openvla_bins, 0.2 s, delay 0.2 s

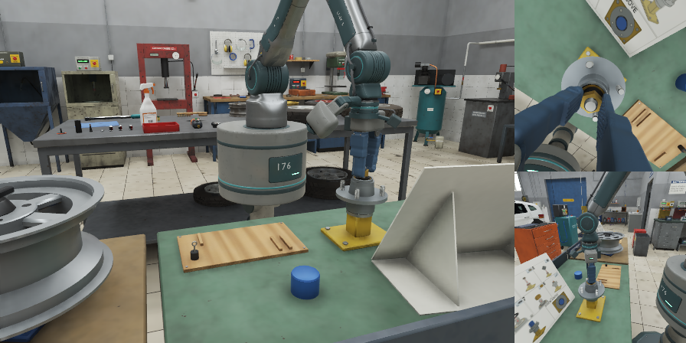R 256 -1 863, 1 96 27, -77 17 -62, 27. Base. Camera 418, 0 -96 -27

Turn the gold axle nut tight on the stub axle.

127 127 127 128 123 127 108 128 128 128
